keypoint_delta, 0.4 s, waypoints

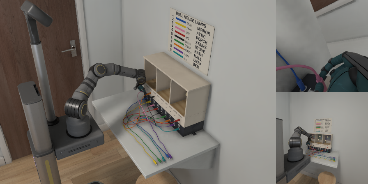R 38 1092 1713, 42 90 5, -47 18 86, 1, tips 14 29 90, 17 48 92, 6 38 52. Base. Camera 1189, 0 54 84, 100 0 0

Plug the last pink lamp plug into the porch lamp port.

R498501499504498508509496500t502508496i500492495m500500500 B500500500
